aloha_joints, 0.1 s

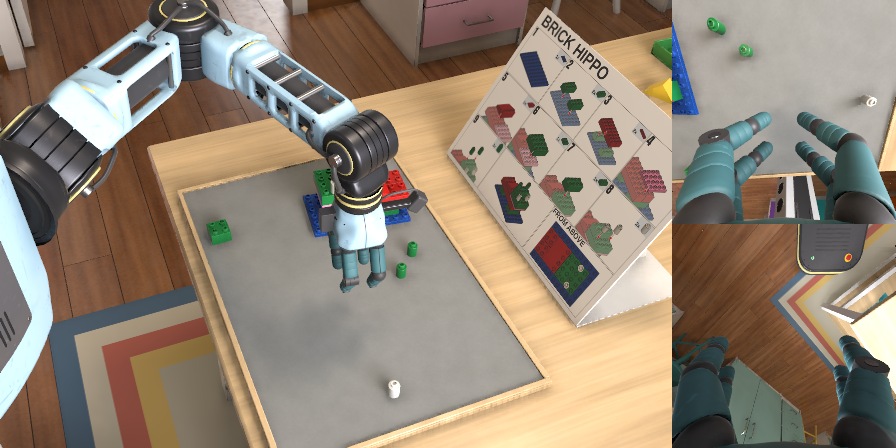R joints -14 133 28 98 132 -92 -66, 413 -322 347, 0 0 -100, 0 100 0, 112, tips 19 -66 131, 19 66 131, -19 66 131, -19 -66 131. L joints -44 91 39 117 -92 87 -29, 367 399 109, -2 2 -100, 55 -84 -3, 26, tips 19 21 131, 19 -21 131, -19 -20 131, -19 21 131. Torso joints 580. Base. Camera 584 -305 913, -23 68 -70, 94 33 0
[-0.767, 1.590, 0.682, 2.041, -1.601, 1.524, -0.505, 0.23, 0.019, 0.021, 0.131, 0.019, -0.021, 0.131, -0.019, -0.020, 0.131, -0.019, 0.021, 0.131, -0.244, 2.313, 0.489, 1.706, 2.304, -1.612, -1.145, 1.00, 0.019, -0.066, 0.131, 0.019, 0.066, 0.131, -0.019, 0.066, 0.131, -0.019, -0.066, 0.131, 0.580, 0.000, 0.000, 0.000]

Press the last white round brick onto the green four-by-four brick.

[-0.877, 1.916, 0.657, 1.986, -1.462, 1.273, -0.401, 0.23, 0.019, 0.022, 0.131, 0.019, -0.021, 0.131, -0.019, -0.020, 0.131, -0.019, 0.021, 0.131, -0.243, 2.312, 0.489, 1.705, 2.305, -1.612, -1.145, 1.00, 0.019, -0.066, 0.131, 0.019, 0.066, 0.131, -0.019, 0.066, 0.131, -0.019, -0.066, 0.131, 0.580, 0.000, 0.000, 0.000]
